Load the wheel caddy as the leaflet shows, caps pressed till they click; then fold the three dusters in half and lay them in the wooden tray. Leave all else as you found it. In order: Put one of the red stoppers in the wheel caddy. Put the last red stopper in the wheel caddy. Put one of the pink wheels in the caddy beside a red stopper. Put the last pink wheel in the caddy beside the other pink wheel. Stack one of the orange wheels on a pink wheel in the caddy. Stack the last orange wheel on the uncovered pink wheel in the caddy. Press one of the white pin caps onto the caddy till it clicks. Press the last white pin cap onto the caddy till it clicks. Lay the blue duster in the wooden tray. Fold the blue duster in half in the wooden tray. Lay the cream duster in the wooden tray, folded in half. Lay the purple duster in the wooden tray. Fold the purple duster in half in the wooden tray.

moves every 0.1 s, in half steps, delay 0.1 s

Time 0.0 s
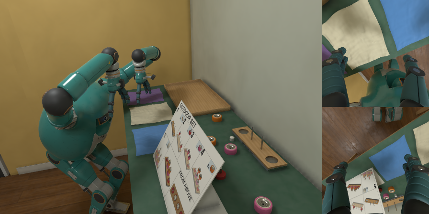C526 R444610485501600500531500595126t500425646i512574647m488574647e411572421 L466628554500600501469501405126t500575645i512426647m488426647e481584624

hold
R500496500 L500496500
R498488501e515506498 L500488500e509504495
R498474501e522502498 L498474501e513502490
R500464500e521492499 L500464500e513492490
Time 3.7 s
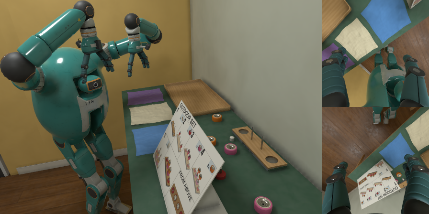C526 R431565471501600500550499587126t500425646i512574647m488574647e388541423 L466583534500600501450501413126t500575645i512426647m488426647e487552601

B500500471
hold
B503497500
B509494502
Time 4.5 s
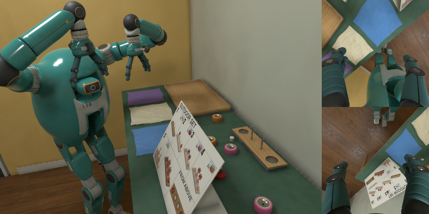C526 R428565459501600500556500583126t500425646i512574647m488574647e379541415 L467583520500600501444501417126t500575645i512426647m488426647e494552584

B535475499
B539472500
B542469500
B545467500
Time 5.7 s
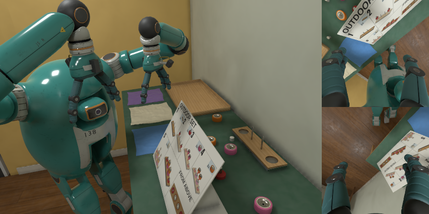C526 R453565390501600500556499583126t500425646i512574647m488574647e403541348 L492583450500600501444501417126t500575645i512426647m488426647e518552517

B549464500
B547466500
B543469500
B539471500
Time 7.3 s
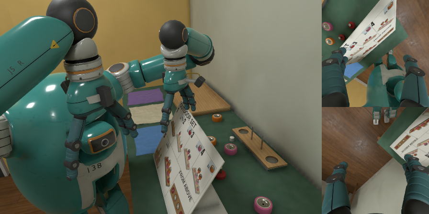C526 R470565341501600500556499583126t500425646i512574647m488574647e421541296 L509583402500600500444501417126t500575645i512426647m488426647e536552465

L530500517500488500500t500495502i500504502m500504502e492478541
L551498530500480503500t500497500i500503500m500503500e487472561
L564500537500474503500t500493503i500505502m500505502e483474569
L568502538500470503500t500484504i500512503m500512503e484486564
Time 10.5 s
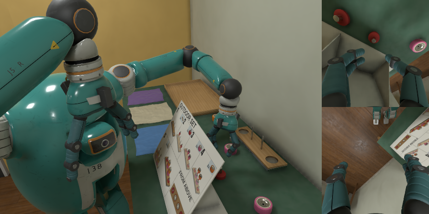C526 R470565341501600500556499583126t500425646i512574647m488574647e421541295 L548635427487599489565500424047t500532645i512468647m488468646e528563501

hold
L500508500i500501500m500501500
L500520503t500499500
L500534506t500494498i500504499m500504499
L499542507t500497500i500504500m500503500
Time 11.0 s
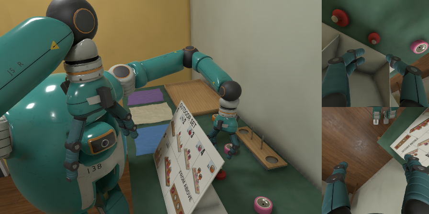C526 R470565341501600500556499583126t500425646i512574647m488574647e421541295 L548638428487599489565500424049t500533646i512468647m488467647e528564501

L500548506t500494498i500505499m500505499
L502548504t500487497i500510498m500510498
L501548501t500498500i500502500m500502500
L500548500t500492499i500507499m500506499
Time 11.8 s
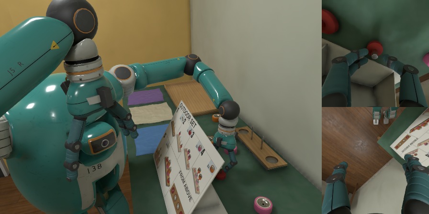C526 R470565341501600500556499583126t500425646i512574647m488574647e421541295 L548656429487598489565500424032t500524645i512476646m488475646e529572499

L500508500
hold
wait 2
Lt500495500i500505500m500505500
hold
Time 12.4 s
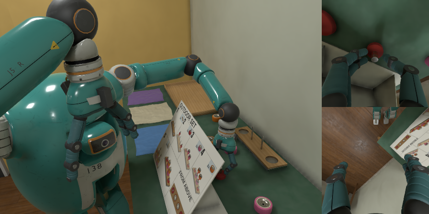C526 R470565341501600500556499583126t500425646i512574647m488574647e421541295 L548659429487599489565500424034t500526645i512475646m488475646e530572499

Lt500495500i500505500
Lt500495500i500505500m500505500
Lt500495500i500505500m500504500
Lt500495500i500505500m500505500
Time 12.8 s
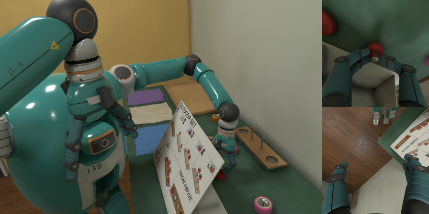C526 R470565341501600500556499583126t500425646i512574647m488574647e421541295 L548659429487599489565500424024t500521645i512480647m488480646e530572499

Lt500495500i500505500m500505500
Lt500495500i500505500m500505500
Lt500495500i500505500m500505500
Lt500495500i500505500m500505500
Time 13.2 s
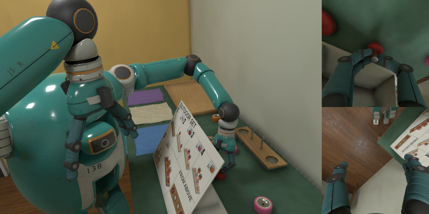C526 R470565341501600500556499583126t500425646i512574647m488574647e421541295 L548659429487599489565500424012t500515645i512486647m488485646e530572499

Lt500501500i500505500m500501500
Li500502500m500499500
Lt500495498i500502499m500504499
Lt500490496i500504498m500507498
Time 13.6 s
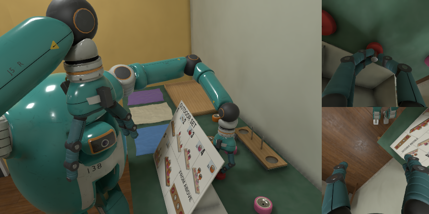C526 R470565341501600500556499583126t500425646i512574647m488574647e421541295 L548658429487599489565500424009t500514646i512490647m488487647e530572499

hold
hold
Li500504498m500506497
hold
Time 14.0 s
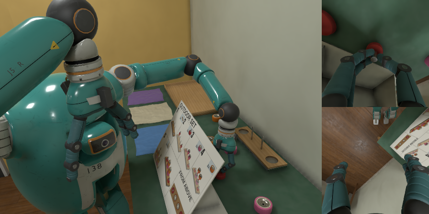C526 R470565341501600500556499583126t500425646i512574647m488574647e421541295 L548658429487599489565500424006t500512645i512490646m488488647e530572499

hold
L501480499
L504460501
L509444502500496500500
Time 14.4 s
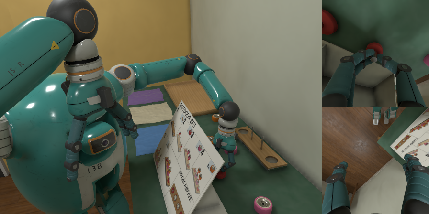C526 R470565341501600500556499583126t500425646i512574647m488574647e421541295 L548656429487599489565500424006t500512645i512490646m488487646e530572499

L512444505500492500500
R500500500 L517454505500484500500t500492497i500505498m500508498
L521468506499474501500t500490496i500506497m500508497
L526478507500470503500i500507497m500509497
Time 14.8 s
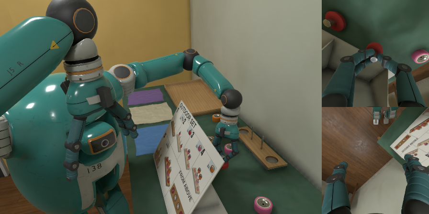C526 R470565341501600500556499583126t500425646i512574647m488574647e421541295 L550646429488599488570500428006t500512645i512490646m488487646e528567501

L531480507500470500500t500490496
L534480507500472500500
L536482508500472500500m500510496
L536486508500470500500
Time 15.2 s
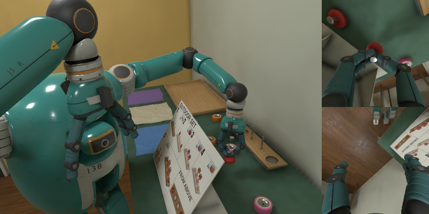C526 R470565341501600500556499583126t500425646i512574647m488574647e421541295 L557642431490598485584500445005t500511645i512490646m488487647e527565502

L539488508500470500500
L540490510500470500500
L540492510500472500500
L540492510500472500500
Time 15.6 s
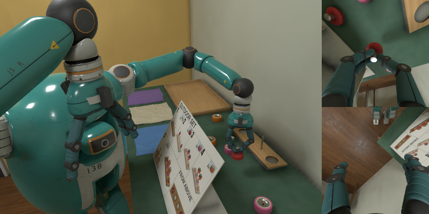C526 R470565341501600500556499583126t500425646i512574647m488574647e421541295 L566639433494598483595500468005t500511645i512490646m488488647e528564502

L539494508500472500500
L539496508500470500500
L537498510500470500500
L536500508501470499500
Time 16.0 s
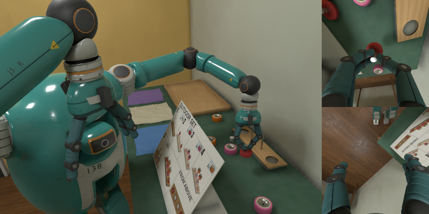C526 R470565341501600500556499583126t500425646i512574647m488574647e421541295 L574638435497598483599500486005t500511645i512490646m488488647e528565501

L534500507501470499500
L534500507500472500500
L534500510500472500500e505498488
L533502508500470500500e505498488
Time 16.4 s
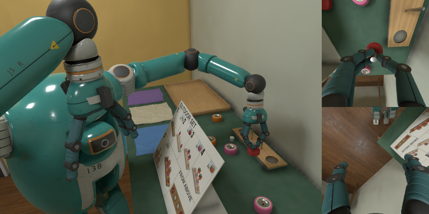C526 R470565341501600500556499583126t500425646i512574647m488574647e421541295 L582638437502599483599500511005t500511645i512490646m488488647e529566499

L534500507499470499500e505500488
L533504508500472500500
L536502508500472500500
L533506508500470500500
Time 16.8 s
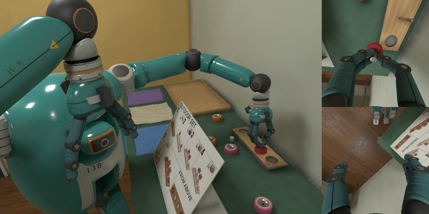C526 R470564341501600500556499583126t500425646i512574647m488574647e421541296 L590638439506598484595500532005t500511645i512490646m488488647e531566496

L534506507500470500500
L534506507500470500500
L533508508500472500500
L530508509500474500500
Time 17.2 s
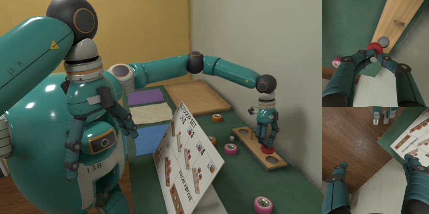C526 R470565341501600500556499583126t500425646i512574647m488574647e421541296 L597640441509599485585500552005t500511645i512490646m488488647e532568492

L524506506500478500500
L519504503500484497500
L513504501500490497500
L506502503500496500500
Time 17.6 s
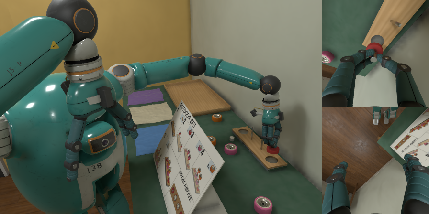C526 R470565341501600500556499583126t500425646i512574647m488574647e421541296 L602641442511598487577500563005t500511645i512490646m488488647e534569489

L501500501
hold
hold
L501506501
L503512503
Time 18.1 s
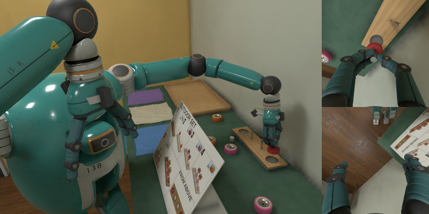C526 R470565341501600500556499583126t500425646i512574647m488574647e421541296 L602641442512598487576500565005t500511645i512490646m488488647e534570488

L503522506
L505528507
L503532506
L501530501
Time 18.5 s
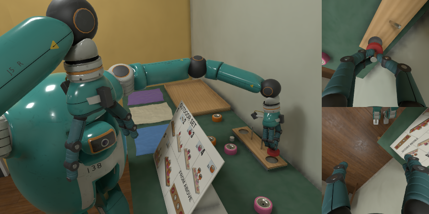C526 R470565341501600500556499583126t500425646i512574647m488574647e421541296 L603646443512598487576500565005t500511645i512490646m488488647e534572488

L500526500
L500522500
L500518500
L500512500
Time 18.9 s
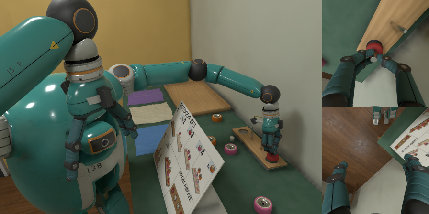C526 R470565341501600500556499583126t500425646i512574647m488574647e421541296 L603651443512598487576500565005t500511645i512490646m488488647e534575487

hold
L500500500
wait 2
L500500500
L500502500
L500506500
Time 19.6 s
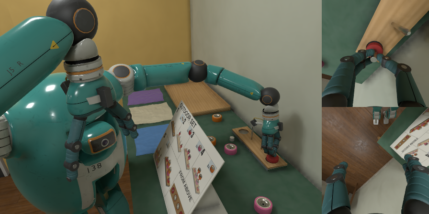C526 R470565341501600500556499583126t500425646i512574647m488574647e421541296 L603653443512598487576500565005t500511645i512490646m488488647e534576486

L500506500
L500508500i500506498m500511495
L500510500
L500510500
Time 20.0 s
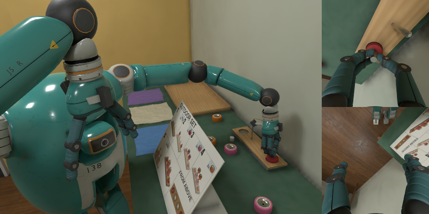C526 R470565341501600500556499583126t500425646i512574647m488574647e421541296 L603654444512598487576500565005t500511645i512490646m488488646e534576486

L500508497
L500504500
hold
hold
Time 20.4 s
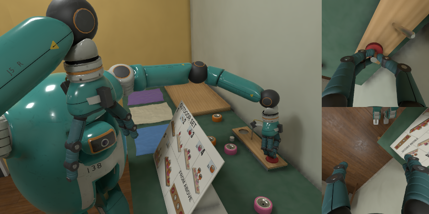C526 R470565341501600500556499583126t500425646i512574647m488574647e421541296 L603655443512598487576500565005t500511645i512490646m488488646e534577486

L500504500
hold
hold
Lt500493497i500504498m500507497
Lt500498499i500501499m500503499
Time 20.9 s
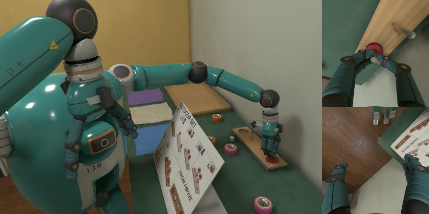C526 R470565341501600500556499583126t500425646i512574647m488574647e421541296 L603655443512598487576500565005t500511645i512490646m488488646e534577486

Lt500501500i500499500m500499500
Lt500502500i500498500m500498500
Lt500503500i500497500m500497500
Lt500504500i500495500m500496500
Lt500512500i500486501m500488500
Lt500510500i500488501m500488500
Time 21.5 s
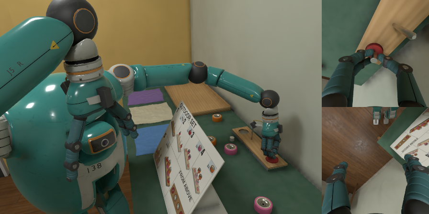C526 R470565341501600500556499583126t500425646i512574647m488574647e421541296 L603656443512598487576500565012t500515645i512488646m488485646e534577486

Lm500493500
Lt500503500i500497500
Lm500501500
hold
hold
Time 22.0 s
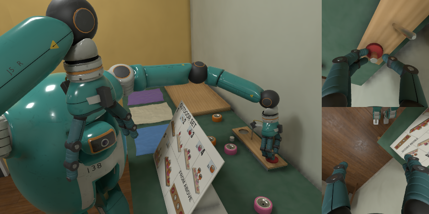C526 R470565341501600500556499583126t500425646i512574647m488574647e421541296 L603656443512598487576500565032t500525645i512476646m488475646e534577486

L500480500t500501500i500499500
L497458500m500499500
L494444500500502500500t500501500
L492442500500508500500i500499500
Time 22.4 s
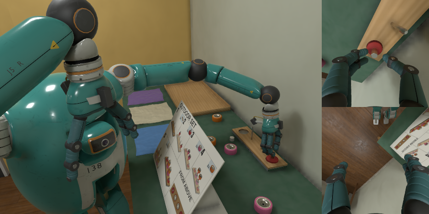C526 R470565341501600500556499583126t500425646i512574647m488574647e421541296 L603650443512598487576500565033t500526645i512476646m488476646e534575487

L487454502500518500500
L480470504500526500500t500501500i500499500m500499500
L473478505500530500500
L468480508500532500500
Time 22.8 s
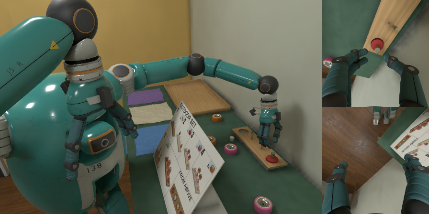C526 R470565341501600500556499583126t500425646i512574647m488574647e421541296 L600641444510598485585499553034t500526645i512475646m488475646e533570491

L461484510501532501500
L457486512501530501500t500501500i500499500
L454488515500530500500
L451488515500530500500
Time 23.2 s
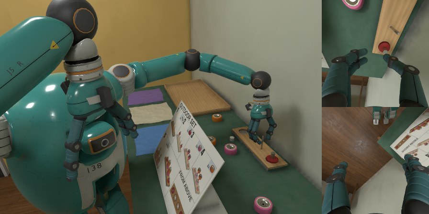C526 R470565341501600500556499583126t500425646i512574647m488574647e421541296 L591638446506599484595499532036t500527645i512474646m488474646e530566498

L451490515499532501500
L451492515499532501500i500499500m500499500
L451496515500530500500
L452496513500530500500
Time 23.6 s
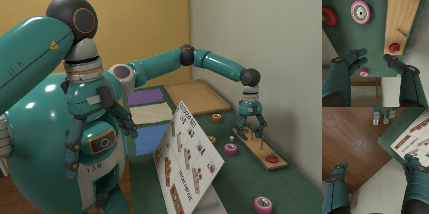C526 R470565341501600500556499583126t500425646i512574647m488574647e421541296 L580636449502598482600500509037t500527645i512474647m488474646e525563506

L455500513501530501500
L458500513500530500500
L459502512500530500500
L461502513500532500500
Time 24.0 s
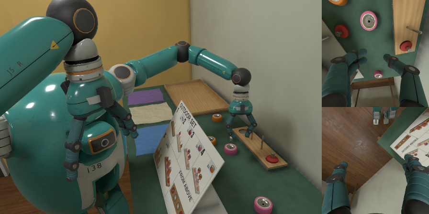C526 R470565341501600500556499583126t500425646i512574647m488574647e421541296 L571635452498598483599499487037t500527645i512473647m488473646e521560511

L461504513500532500500
L461506513500530500500
L459508512501530501500
L459510512501530501500
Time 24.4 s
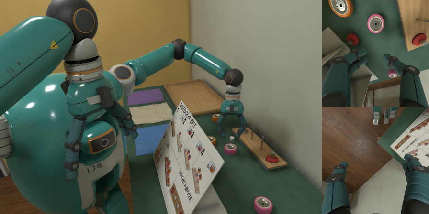C526 R470565341501600500556499583126t500425646i512574647m488574647e421541296 L563636454495599484594499467037t500527645i512473647m488473646e517557515

L459512512500530500500
L461514513500530500500
L462516512500530500500
L464518510500530500500
